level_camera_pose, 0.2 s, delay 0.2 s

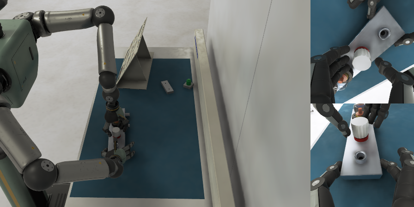R -199 1162 998, -8 50 86, 100 0 9, 73, tips 0 -48 145, 23 78 145, 0 42 146, -23 78 145. L -207 1118 1082, 0 100 1, -75 1 -66, 53, tips 0 36 145, 23 -34 147, 0 -35 147, -23 -34 147. Base. Camera 2095, -1 66 75, 100 1 0
R450791500492550586600500509073t500500500i500500500m500500500r500500500 L448780521500600501425501434053t500500500i500500500m500500500r500500500 B500500500

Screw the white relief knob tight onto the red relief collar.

R450791500492550586600500510058t500536493m500448480 L449780520500600501504501400053t500501500
